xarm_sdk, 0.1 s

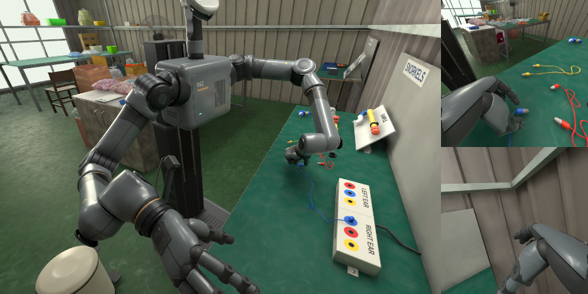R 557 -455 242, 69 50 -52, 70 -64 32, 96, tips 17 -13 122, 29 106 123, 6 107 125, -18 107 121. L 468 202 35, 25 48 -84, 96 -23 16, 14, tips 17 -25 123, 25 -67 125, 6 -43 75, -13 -40 67. Base. Camera 651 -610 559, -53 67 -51, 79 62 0
right.set_servo_cartesian([556.8, -455.5, 242.5, 148.5, -52.3, 73.8])
right.set_gripper_position(850)
right.move_thumb(16.8, -12.7, 121.9)
right.move_index(29.1, 106.0, 123.5)
right.move_middle(5.6, 107.0, 124.6)
right.move_ring(-18.0, 106.8, 121.1)
left.set_servo_cartesian([467.9, 202.1, 35.0, 169.3, -31.6, 82.1])
left.set_gripper_position(121)
left.move_thumb(16.7, -25.2, 123.2)
left.move_index(25.4, -67.4, 125.3)
left.move_middle(5.6, -43.4, 75.0)
left.move_ring(-13.1, -40.4, 66.5)
base.move(0.0, 0.0, 0.0)

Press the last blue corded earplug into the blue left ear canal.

right.set_servo_cartesian([556.8, -455.3, 242.6, 148.5, -52.3, 73.8])
left.set_servo_cartesian([462.9, 209.3, 22.9, 169.4, -31.5, 82.1])
left.set_gripper_position(122)
left.move_thumb(16.6, -25.3, 123.1)
left.move_index(24.9, -67.2, 125.2)
left.move_middle(5.6, -43.4, 75.1)
left.move_ring(-13.3, -40.4, 66.6)
